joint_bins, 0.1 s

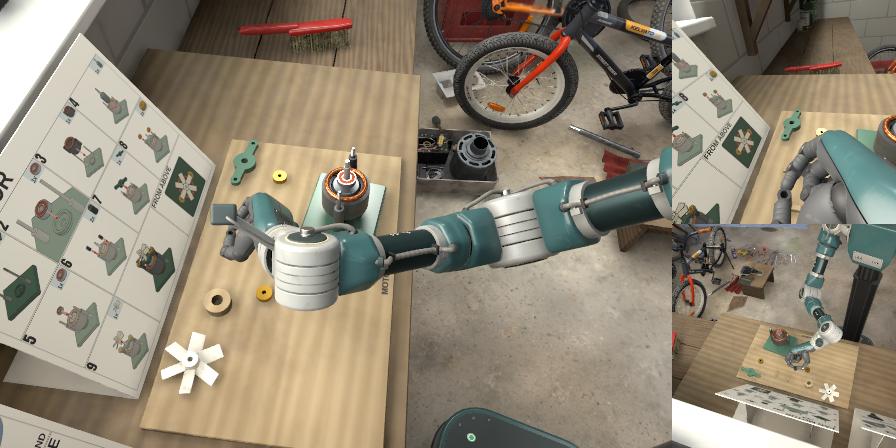R joints 34 4 -43 89 -26 -98 127, 639 -39 102, 66 13 -74, 18 -98 -2, 2, tips 17 34 106, 19 58 108, 7 45 65, -10 42 58, -21 41 52. Torso joints 766. Camera 365 280 721, 19 -53 -83, -93 -37 3

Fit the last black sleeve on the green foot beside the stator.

123 131 131 142 124 116 127 0 128 128 128 128 128 128 128 128 128 128 128 128 128 128 128 128
